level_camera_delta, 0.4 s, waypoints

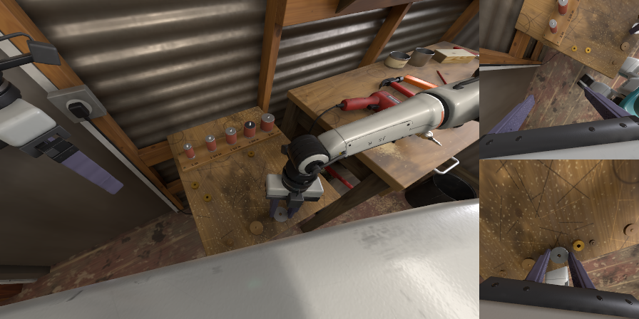R 129 506 151, -1 99 -14, 100 0 -5, 46. L -307 285 169, 0 100 0, 88 0 -47, 128. Base. Head -12 55. Camera 1275, 0 82 57, 100 0 0

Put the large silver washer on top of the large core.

R488468547500498499489 E499500
